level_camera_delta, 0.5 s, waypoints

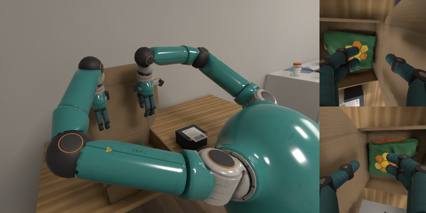R -92 315 725, -12 97 23, 45 26 -85, 46, tips 0 -32 145, 12 31 146, -12 31 147. L -259 317 641, -14 95 28, -43 -31 85, 46, tips 0 32 146, 12 -31 147, -12 -31 147. Base. Camera 1362, -3 39 92, 100 9 0

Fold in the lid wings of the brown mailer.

R563385592500500500500t500500500i500500500m500500500 L387387500515499508499t500500500i500501501m500500500 B500500500
